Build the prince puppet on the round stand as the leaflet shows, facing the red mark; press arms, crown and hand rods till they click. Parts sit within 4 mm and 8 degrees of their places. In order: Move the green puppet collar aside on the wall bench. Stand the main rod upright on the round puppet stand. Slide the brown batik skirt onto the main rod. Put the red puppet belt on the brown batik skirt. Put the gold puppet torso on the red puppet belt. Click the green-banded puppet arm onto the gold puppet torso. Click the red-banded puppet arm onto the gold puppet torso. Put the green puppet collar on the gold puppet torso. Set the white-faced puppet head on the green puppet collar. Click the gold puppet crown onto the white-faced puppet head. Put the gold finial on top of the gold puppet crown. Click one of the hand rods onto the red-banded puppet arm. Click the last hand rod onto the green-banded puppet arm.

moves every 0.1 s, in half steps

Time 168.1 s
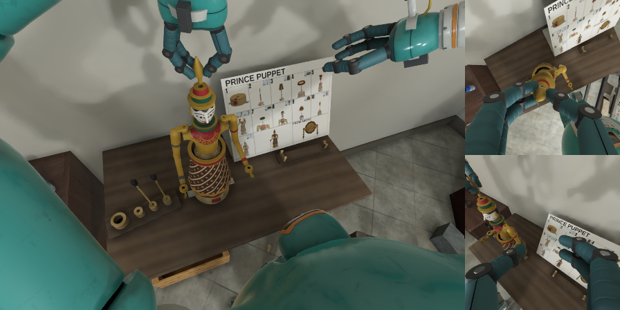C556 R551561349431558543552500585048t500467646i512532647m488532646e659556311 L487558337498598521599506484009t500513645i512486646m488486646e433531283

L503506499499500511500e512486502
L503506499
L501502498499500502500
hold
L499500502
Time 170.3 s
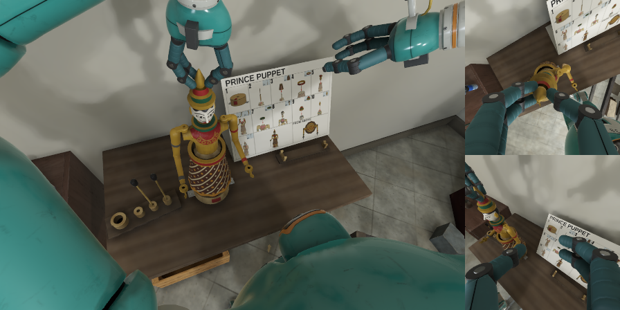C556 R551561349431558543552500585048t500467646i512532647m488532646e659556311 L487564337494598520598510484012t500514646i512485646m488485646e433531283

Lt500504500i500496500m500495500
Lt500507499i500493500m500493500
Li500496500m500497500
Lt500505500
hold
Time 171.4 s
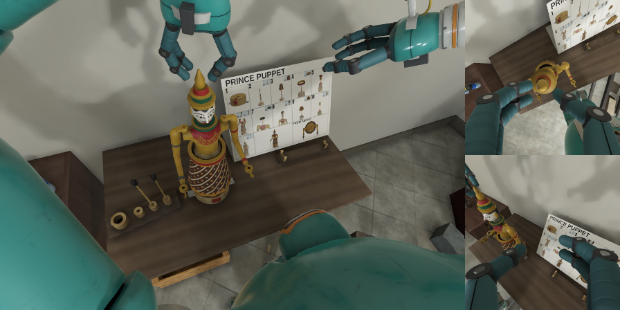C556 R551561349431558543552500585048t500467646i512532647m488532646e659556311 L486557334494598520598510483030t500524646i512477647m488477647e434527281

L463504472493504501500e476484456
L449556473493506501500e454520458
L442582477494504499500e447536459
L443586479494504499500
L448588479496504500500
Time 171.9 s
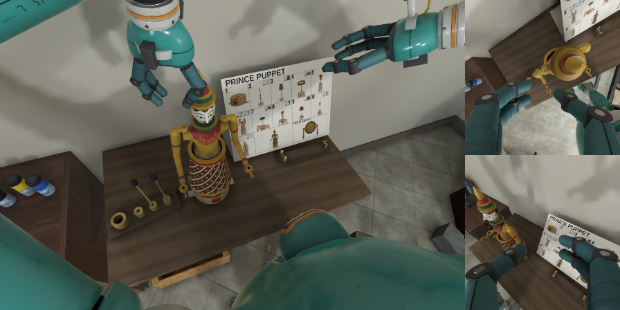C556 R551561349431558543552500585048t500467646i512532647m488532646e659556311 L473570328494599514597509478033t500525646i512475647m488476646e423531270

L451588481496504500500
L453588482496504500500
L454590485496502500500
L455590488496502500500
L457590487496504500500
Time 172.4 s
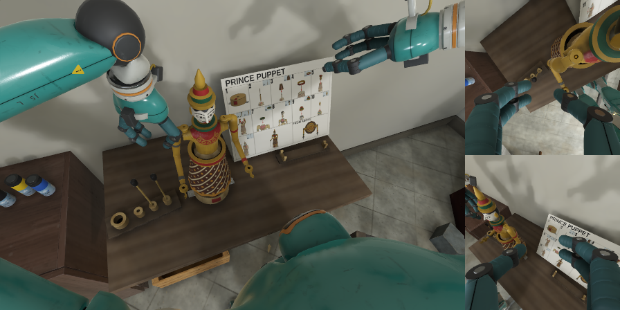C556 R551561349431558543552500585048t500467646i512532647m488532646e659556311 L460595323495599510596508475033t500525646i512475647m488476646e414542261

L461588489495504502500
L466582491495504502500
L478566495496504500500
L486546497496502500500
L494522499
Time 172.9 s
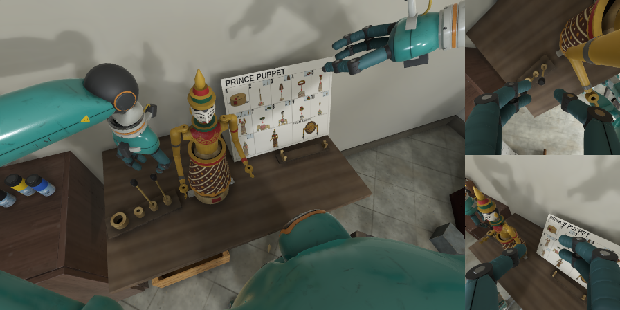C556 R551561349431558543552500585048t500467646i512532647m488532646e659556311 L452615321494600506596507471033t500525646i512475647m488476646e411549258

hold
L500500500
hold
E500502
E500519
E500547
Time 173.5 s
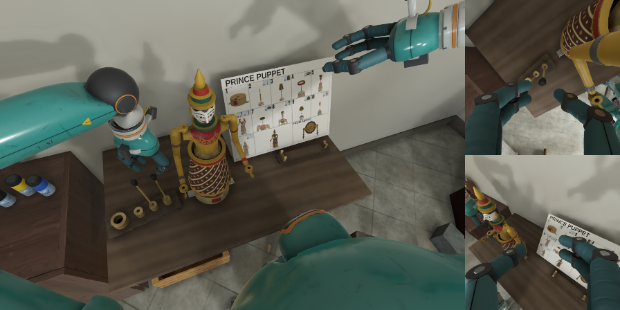C556 R551561349431558543552500585048t500467646i512532647m488532646e659556311 L452616321494600506596507471033t500525646i512475647m488476646e411549258

E500573
E500583
E500569
hold
hold
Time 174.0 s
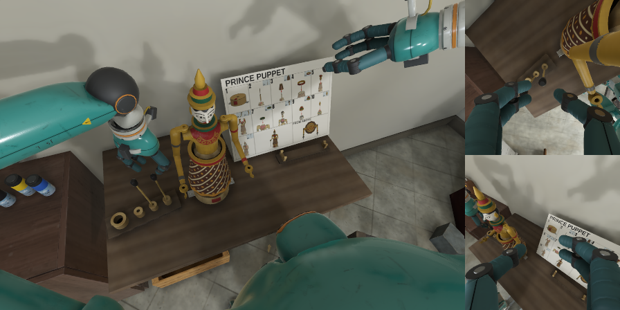C556 R551561349431558543552500585048t500467646i512532647m488532646e659556311 L452616321494600506596507471033t500525646i512475647m488476646e411549258

hold
hold
hold
hold
hold
L500516500
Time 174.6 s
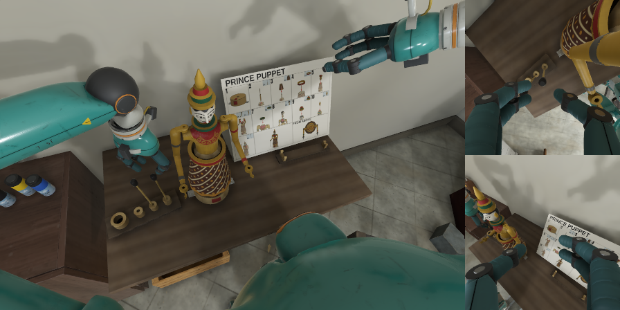C556 R551561349431558543552500585048t500467646i512532647m488532646e659556311 L452616321494600506596507471033t500525646i512475647m488476646e411549258

L499532502
L499540502499500497500
L497538501t500496500i500505500m500504500
L497534501t500495500i500506500
L499526502t500495500m500505500
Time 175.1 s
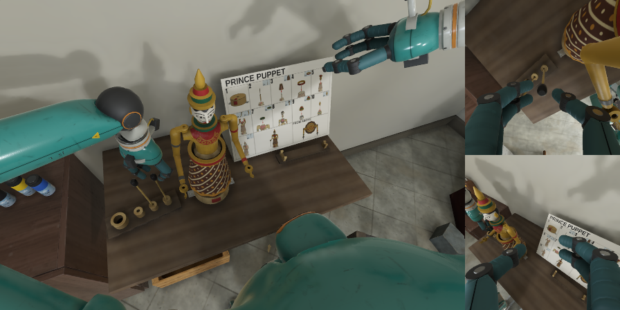C556 R551561349431558543552500585048t500467646i512532647m488532646e659556311 L451626321495600505596506471026t500522646i512479647m488479646e410552259

L500516500t500495500i500506500m500505500
Lt500495500i500506500m500504500
L500500500t500495500i500506500m500505500
Lt500495500i500506500m500505500
Lt500495500i500506500
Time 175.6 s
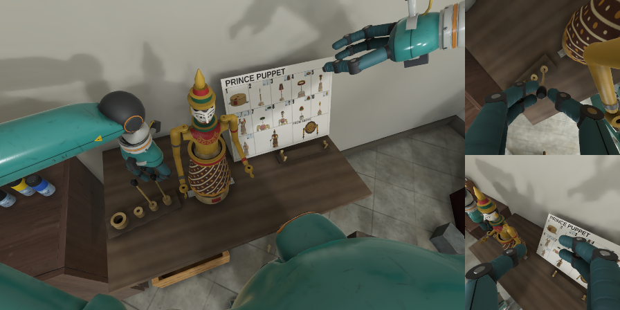C556 R551561349431558543552500585048t500467646i512532647m488532646e659556311 L451627321495600505596506471012t500515646i512487647m488485646e410553260

Lt500495500i500506500m500505500
Lt500495500i500506499m500505500
Lt500499500i500502499m500501500
Lt500494497i500504497m500503498
Lt500490495i500508497m500507497
Lt500487494i500510496m500510496
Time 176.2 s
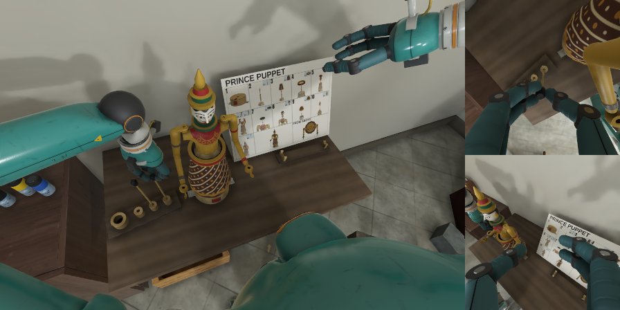C556 R551561349431558543552500585048t500467646i512532647m488532646e659556311 L451627321495600505596506471006t500512646i512491646m488487647e410553260

hold
Lm500510496
L500496500t500488494
L500480500e504484497
L500464500e505480496
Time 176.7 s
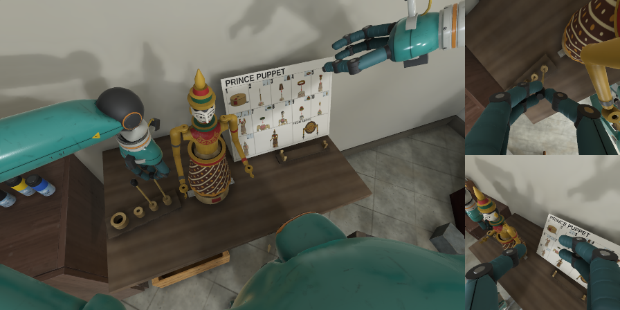C556 R551561349431558543552500585048t500467646i512532647m488532646e659556311 L451624322495600505596506471004t500511645i512492646m488488646e410552259

L501458498
L499462497
L500474500
L500492500
hold
hold
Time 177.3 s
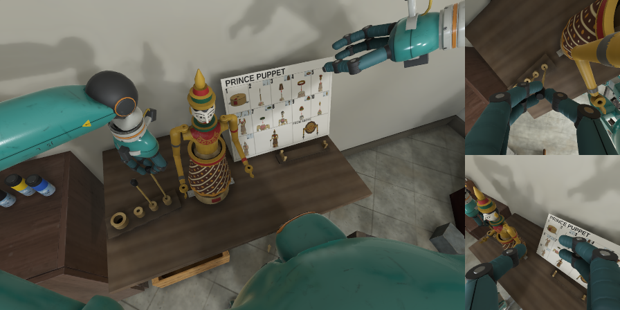C556 R551561349431558543552500585048t500467646i512532647m488532646e659556311 L451617321495600505596506471004t500511645i512492646m488488646e411549258

L500478500500502500500
L502452501500506500500
L504426502499508502500
L504410500499510502500
L511398501500512500500
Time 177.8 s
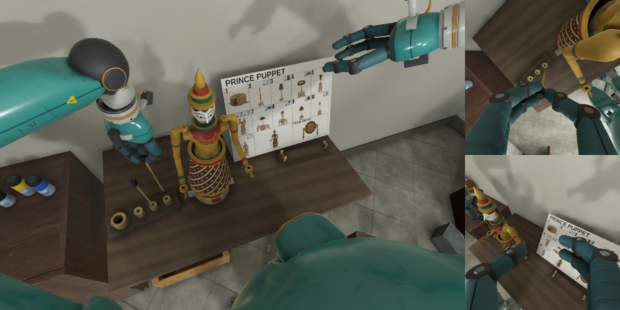C556 R551561349431558543552500585048t500467646i512532647m488532646e659556311 L452602321495600506594507466004t500511645i512492646m488488646e412545257

L515396501499514502500
L521396502499514502500e517464515
L528398503499516502500
L537400503499518502500
L546406503499520502500
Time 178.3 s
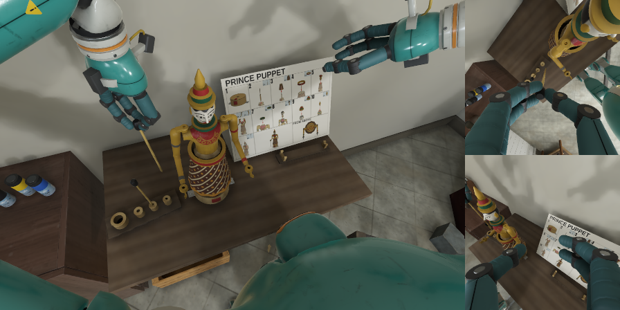C556 R551561349431558543552500585048t500467646i512532647m488532646e659556311 L458576321495600506589508454004t500511645i512492646m488488646e417536262

L558416505499522502500
L571426506499524502500e543458543
L588444505499528502500e552448538
L597464505499530502500e556454540
L603488506499530502500e556468547
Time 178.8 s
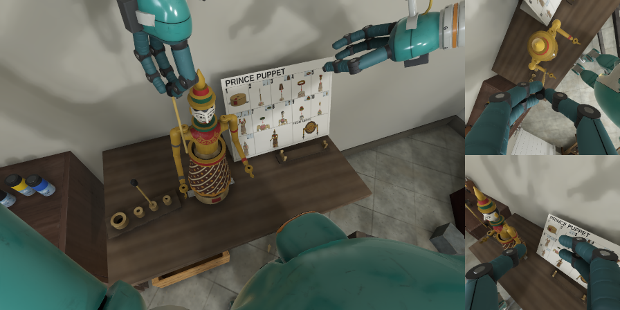C556 R551561349431558543552500585048t500467646i512532647m488532646e659556311 L480556322494600507573509432004t500511645i512492646m488488646e430525273

L605506507500530500500e555482551
L601524505500526500500e553492550
L597538505500522500500e552496547
L586550504
L572558504
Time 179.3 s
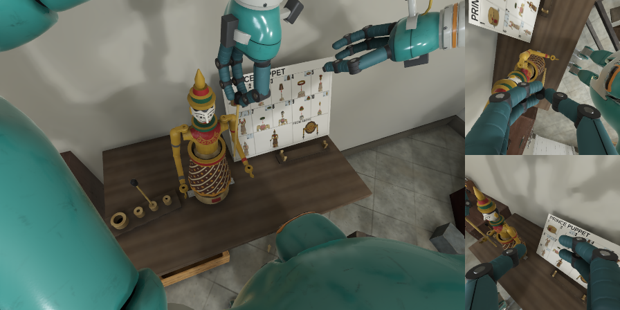C556 R551561349431558543552500585048t500467646i512532647m488532646e659556311 L507563324495600508557509419004t500511645i512492646m488488646e445522286

L548554503
L526542502
L512522499
hold
L500500500t500489495m500511495
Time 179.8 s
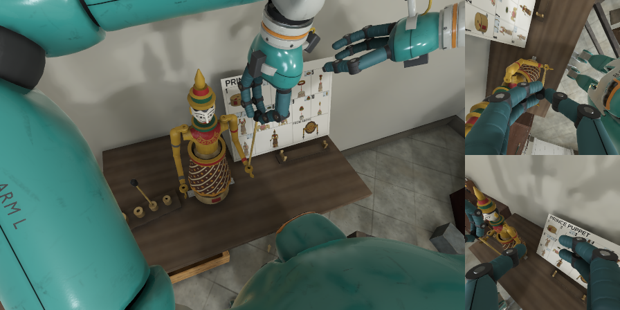C556 R551561349431558543552500585048t500467646i512532647m488532646e659556311 L514572324495600508558509419004t500511645i512492646m488488646e449525291

L500500500500502500500
hold
hold
L499504502499500497500
L499510502
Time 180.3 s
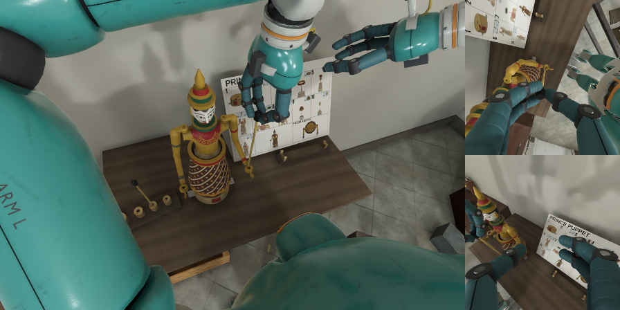C556 R551561349431558543552500585048t500467646i512532647m488532646e659556311 L514573324496600507557508418004t500511645i512492646m488488646e448525291

L500508500499500497500
hold
hold
L498502499
L498504499
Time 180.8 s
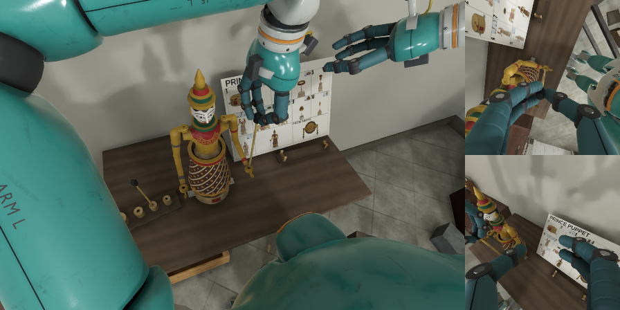C556 R551561349431558543552500585048t500467646i512532647m488532646e659556311 L514574324497600507557507418004t500511645i512492646m488488646e448526291

L498508499
L500514500
L500520500
L500526500
L500538500e495510504
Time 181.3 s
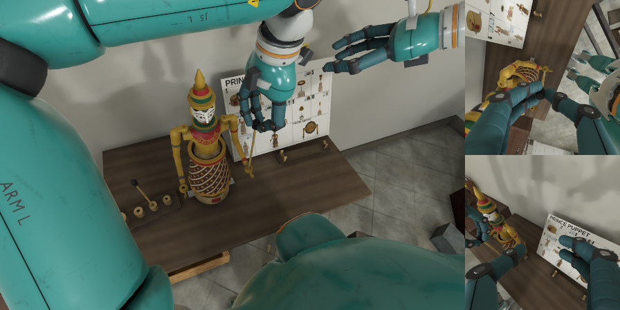C556 R551561349431558543552500585048t500467646i512532647m488532646e659556311 L514579324497600507557508418004t500511645i512492646m488488646e447528292

L500550500e495514506
L500554500e494518508
L500556500
L498556499
L498556499
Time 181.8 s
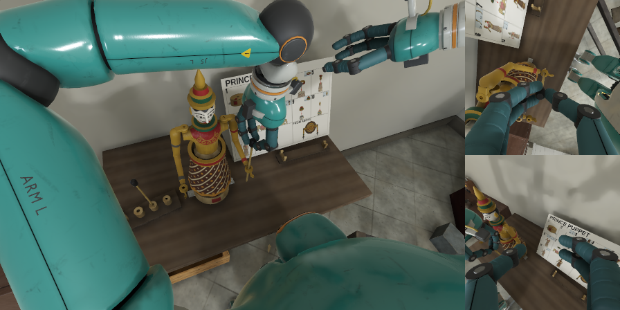C556 R551561349431558543552500585048t500467646i512532647m488532646e659556311 L514594324497600507557508418004t500511645i512492646m488488646e445533295

L500556500
L500556500
L500554500
L500554500
L498552499e498520508
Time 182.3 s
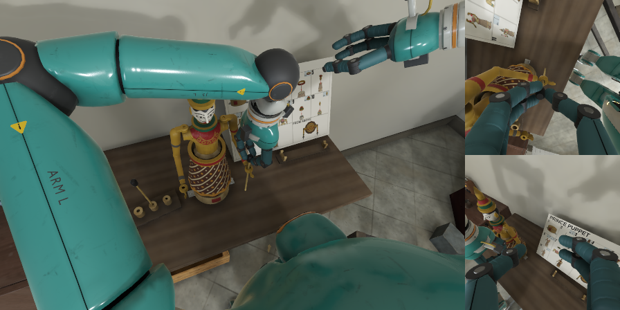C556 R551561349431558543552500585048t500467646i512532647m488532646e659556311 L514610324497600507557508418004t500511645i512492646m488488646e445540298

L498548499e498520508
L500534500e499514506
L500522500e500510504
L499508502e502500501
L500504500e496502500
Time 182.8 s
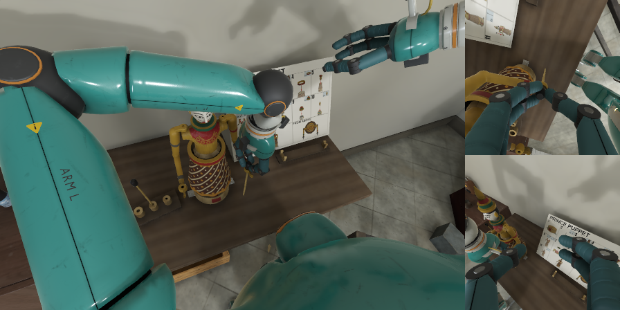C556 R551561349431558543552500585048t500467646i512532647m488532646e659556311 L514617325497600507557508418004t500511645i512492646m488488646e445543300

Le497502501
hold
hold
hold
hold
hold
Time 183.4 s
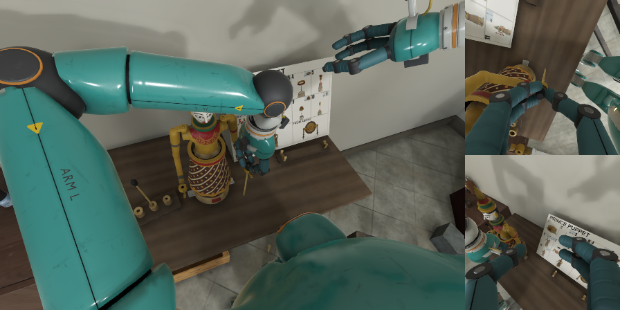C556 R551561349431558543552500585048t500467646i512532647m488532646e659556311 L514617324497600507557508418004t500511645i512492646m488488646e445544300

L505504498501500503500t500486494i500510496m500513495
L509510496503500506500t500482491i500513494m500516492
L512514495504500509500t500481491i500514494m500517492
L509514496504500509500
L506516497503500508500t500481490
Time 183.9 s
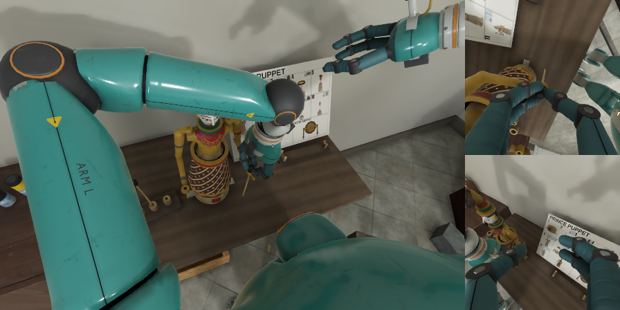C556 R552561349431558543552500585048t500467646i512532647m488532646e659556311 L516619324491599510556513418003t500511645i512493646m488489645e450543303

L506520497503500506500i500515493m500514494
L504524497503500506500
L501526498502500505500
L498524499
L494518499
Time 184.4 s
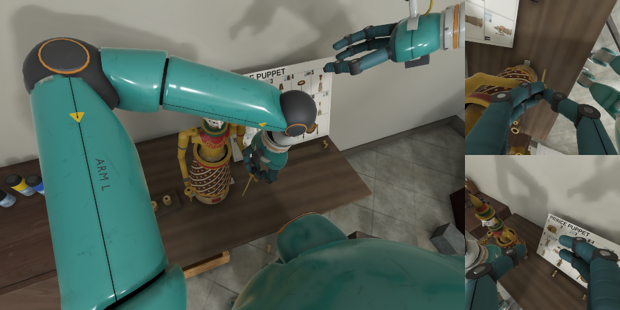C556 R552561349431558543552500585048t500467646i512532647m488532646e659556311 L518621323487598513556518419000t500509643i512494645m488488645e454544305

L490510502496500498500
L489500503496500495500
L489494503
L489492503497500496500
L495494502
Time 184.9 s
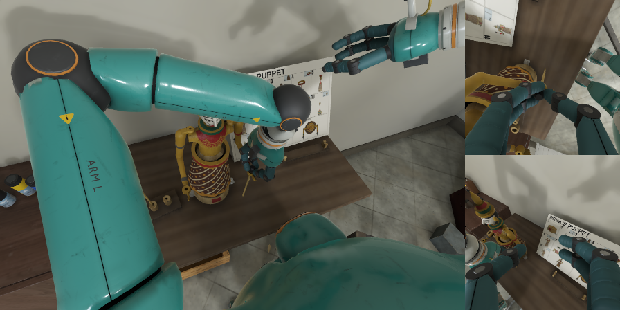C556 R551561349431558543552500585048t500467646i512532647m488532646e659556311 L516620323489599510556515419001t500509644i512495645m488488646e451544304

L497498501499500497500
hold
hold
hold
L496498503499500497500t500485493i500511495m500514495
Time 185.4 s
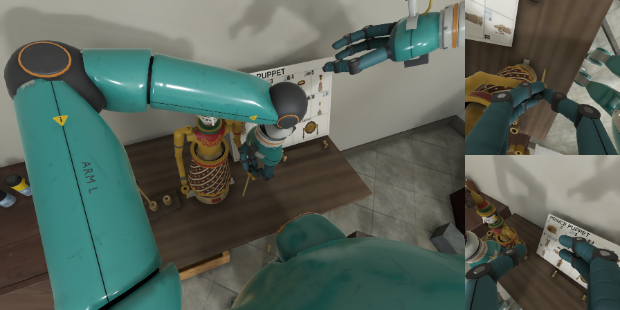C556 R551561349431558543552500585048t500467646i512532647m488532646e659556311 L516619323490599510556514418001t500509644i512495645m488488646e450544303

L494494503497500494500t500488495i500508496m500511496
L491492504497500492500t500491496i500506497m500509497
L491492504497500492500t500492497i500505498m500508498
L494490503497500494500t500493497i500504498m500507498
L496490503t500494498i500504498m500506498
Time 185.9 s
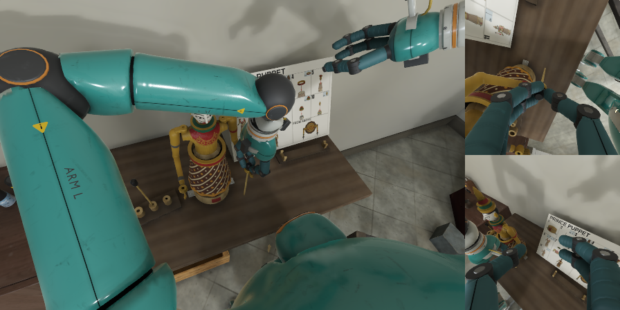C556 R551561349431558543552500585048t500467646i512532647m488532646e659556311 L514617324496600507557508418002t500510644i512494646m488487646e445544301

L497494501t500495498i500503498
Lm500506498
L500500500t500496498m500505498
Li500503499
Lt500496499i500502499
L500502500t500497499m500505499
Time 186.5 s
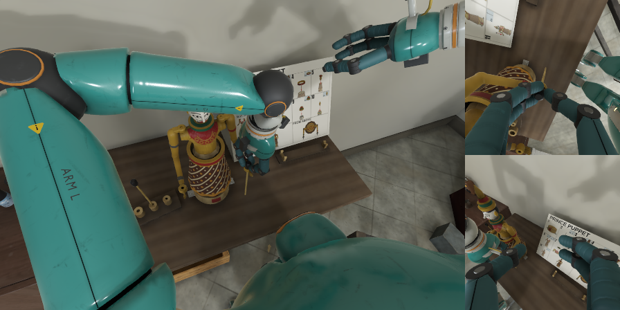C556 R551561349431558543552500585048t500467646i512532647m488532646e659556311 L514617324496600507557508418003t500510644i512494646m488486646e445544300

L501504498t500498500i500501500m500503500
L501504498
L501504498
Lt500498499i500501499
L500502500t500499499i500500499m500503499
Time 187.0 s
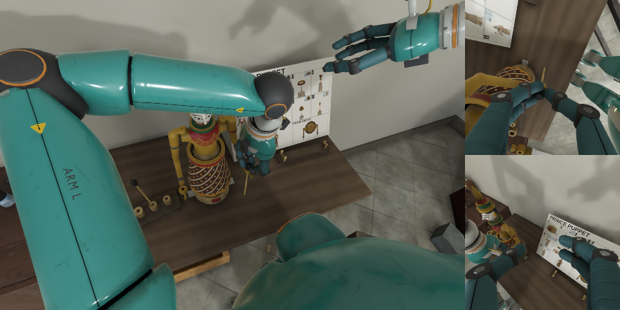C556 R551561349431558543552500585048t500467646i512532647m488532646e659556311 L514617324496600507557508418004t500511645i512494646m488486647e445544300

Lt500499500i500500499m500501500
Lt500501500i500499500m500499500
Lt500502500i500497501m500498500
Lt500504500i500496501m500497500
Lt500505500i500494500m500496499
Lt500509500i500487500m500494499
Lt500507500i500490500m500497499
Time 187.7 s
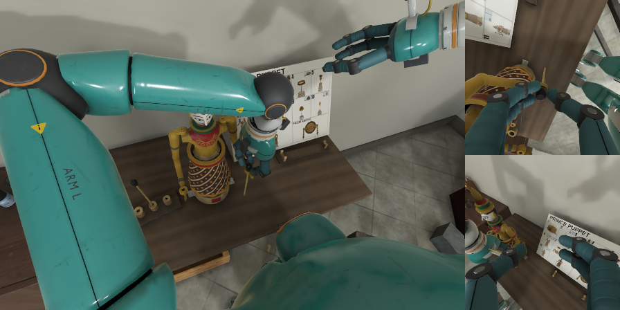C556 R551561349431558543552500585048t500467646i512532647m488532646e659556311 L514617324496600507557508418014t500516645i512488646m488481647e445544301

Lt500504501m500500499
Li500498500m500502500
hold
hold
hold
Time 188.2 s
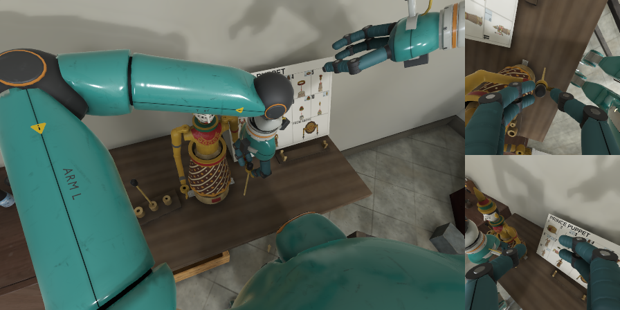C556 R551561349431558543552500585048t500467646i512532647m488532646e659556311 L514617324496600507557508418022t500520646i512481646m488481646e445544300

hold
hold
hold
L501478498
L503454495500498500500t500504500i500496500m500496500e502468488
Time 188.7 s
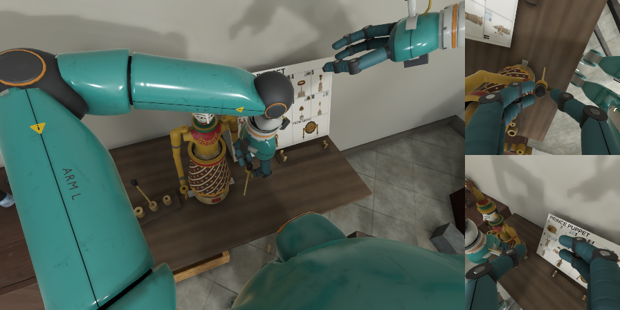C556 R551561349431558543552500585048t500467646i512532647m488532646e659556311 L514617324496600507557508418022t500520646i512481646m488481646e445544300

L505438478500494500500t500506500i500494500m500494500
L500438457500488500500
L476452438498480499500
L447470429499474497500
L420486441499474497500
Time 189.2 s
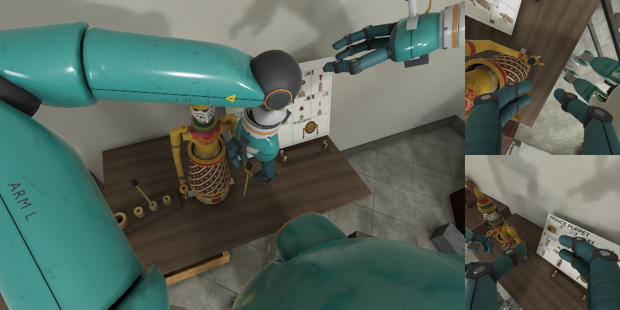C556 R552561349431558543552500585048t500467646i512532647m488532646e659556311 L511602313497600507566507425033t500526646i512476646m488476646e438534291

L405496457498476499500e417502416
L397504473498478499500e420510407
L395506486498480499500
L393510494498482499500
L394516499497484501500
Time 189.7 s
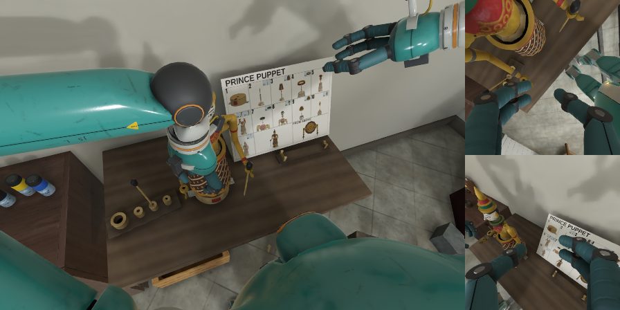C556 R551561349431558543552500585048t500467646i512532647m488532646e659556311 L481603305498600505582505442033t500526646i512475646m488475646e417539265

L395518506500482500500
L397520512500482500500
L398522519500482500500
L401526525500480500500
L408532533500478500500
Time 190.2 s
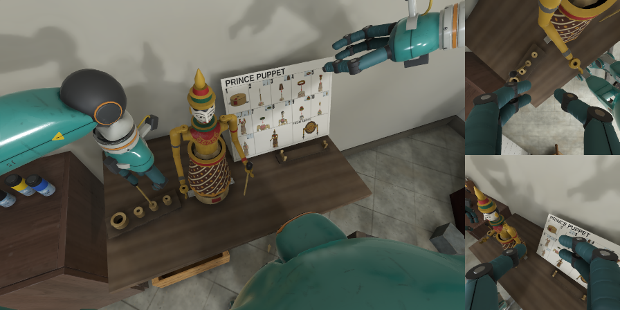C556 R551561349431558543552500585048t500467646i512532647m488532646e659556311 L452609309498600504591504458033t500526646i512475646m488475646e409545246

L423534539500480500500
L447530538500482500500e501504507
L468524531500486500500
L485512519500492500500
hold
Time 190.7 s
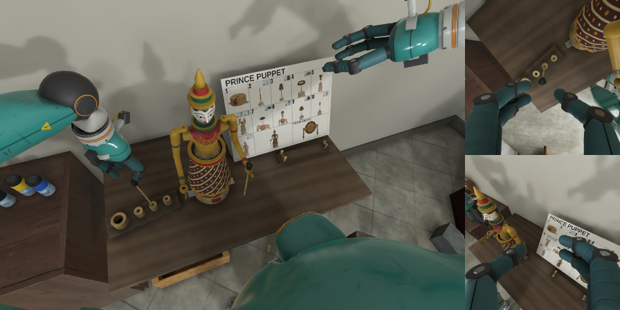C556 R551561349431558543552500585048t500467646i512532647m488532646e659556311 L439616317498600503596503471033t500526646i512475646m488475646e409547248

hold
hold
L502514501
L503530499
L501538498
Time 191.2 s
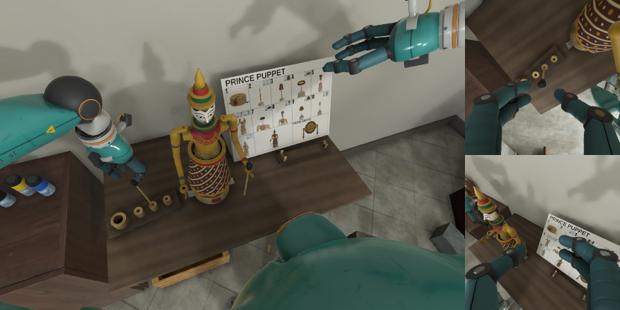C556 R551561349431558543552500585048t500467646i512532647m488532646e659556311 L439619317498600503596503471033t500526646i512475646m488475646e409548248

L500538500t500495500i500504500m500504500
L500534500t500494500m500505500
L502526501i500504500
L500516500t500494500i500504500m500505500
Lt500494500i500504500m500505500
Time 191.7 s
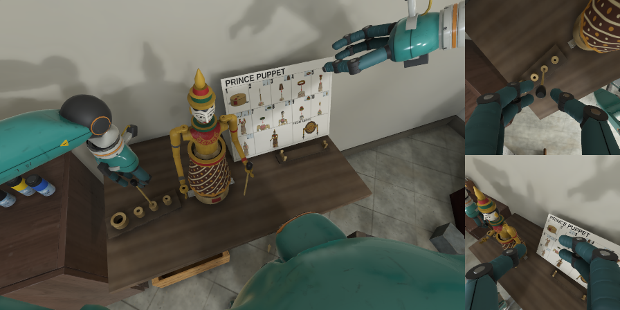C556 R551561349431558543552500585048t500467646i512532647m488532646e659556311 L439627317498600503596503471023t500520646i512480646m488480646e408550250

Lt500494500i500504500m500505500
Lt500494500i500504500m500505500
Lt500494500i500504500m500505500
Lt500494500i500504500m500505500
Lt500494500i500504500m500505500
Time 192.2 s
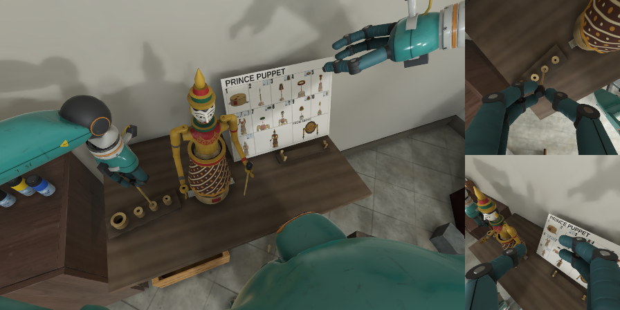C556 R551561349431558543552500585048t500467646i512532647m488532646e659556311 L439627317498600503596503471008t500511646i512485646m488487647e408550250

Lt500500499i500499500m500502500
Lt500495497i500504498m500503498
Lt500490495i500507497m500507497
Lt500488495i500509497m500508497
Lt500491496i500507498m500506498
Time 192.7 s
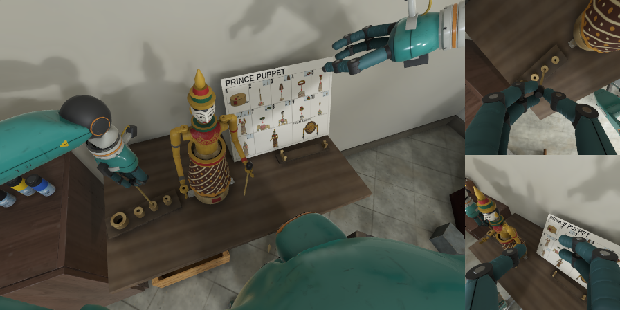C556 R551561349431558543552500585048t500467646i512532647m488532646e659556311 L439627317498600503596503471005t500509645i512485646m488489646e408550250

hold
L500496500
L500480500
L500464500t500491496i500508497m500507497
L500458500
L498462499
